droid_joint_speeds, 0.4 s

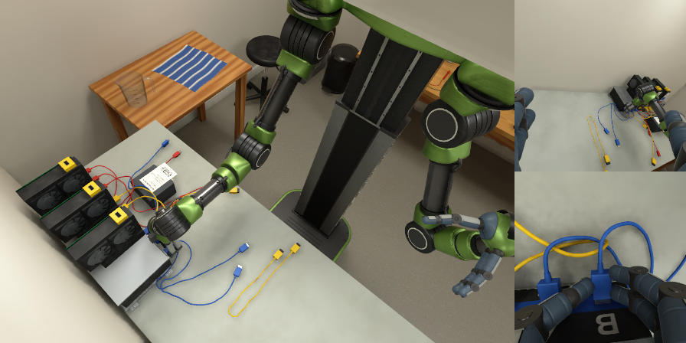R joints -2 31 67 -34 -92 -92, 673 -243 911, 8 10 -99, -5 99 10, 13, tips 0 -14 144, 12 17 146, -12 16 146. L joints 67 19 137 133 -107 100, 367 352 1346, 81 -50 -29, -40 -85 34, 126, tips 0 75 145, 12 -74 147, -12 -74 147. Torso joints 689. Base. Camera 805 163 1934, -46 -31 -83, -65 76 7

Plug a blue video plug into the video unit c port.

[0.00, 0.10, -0.19, 0.00, 0.10, 0.07, 1.00, 0.000, 0.007, -0.010, 0.000, 0.005, 0.005, 0.000, 0.005, 0.004, -0.03, 0.00, -0.01, -0.03, 0.00, -0.01, 0.00, 0.000, 0.000, 0.000, 0.000, 0.000, 0.000, 0.000, 0.000, 0.000, 0.000, -0.001, 0.000, -0.002]
